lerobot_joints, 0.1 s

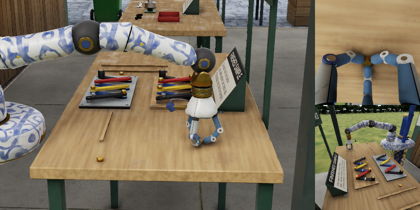R joints 3 70 12 40 -12 72 -58, 706 10 862, 0 -1 -100, 44 90 0, 16, tips 0 -16 133, 14 8 133, -14 8 132. Torso joints 538. Base. Camera 637 -1426 1491, -4 94 -34, 100 4 0
{"j1.pos": 3.0, "j2.pos": 69.6, "j3.pos": 12.2, "j4.pos": 39.6, "j5.pos": -12.4, "j6.pos": 71.5, "j7.pos": -58.3, "grip.pos": 11, "thumb_x.pos": 0.0, "thumb_y.pos": -16.0, "thumb_z.pos": 132.5, "index_x.pos": 13.8, "index_y.pos": 8.3, "index_z.pos": 132.5, "middle_x.pos": -13.8, "middle_y.pos": 8.4, "middle_z.pos": 132.3, "t1.pos": 537.6, "forward.pos": 0.0, "left.pos": 0.0, "turn_left.pos": 0.0}

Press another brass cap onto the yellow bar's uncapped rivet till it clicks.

{"j1.pos": 3.0, "j2.pos": 69.7, "j3.pos": 12.2, "j4.pos": 39.5, "j5.pos": -12.4, "j6.pos": 71.6, "j7.pos": -58.4, "grip.pos": 0, "thumb_x.pos": 0.0, "thumb_y.pos": -17.0, "thumb_z.pos": 132.5, "index_x.pos": 13.8, "index_y.pos": 7.3, "index_z.pos": 132.5, "middle_x.pos": -13.8, "middle_y.pos": 7.4, "middle_z.pos": 132.3, "t1.pos": 537.6, "forward.pos": 0.1, "left.pos": 0.1, "turn_left.pos": 0.0}
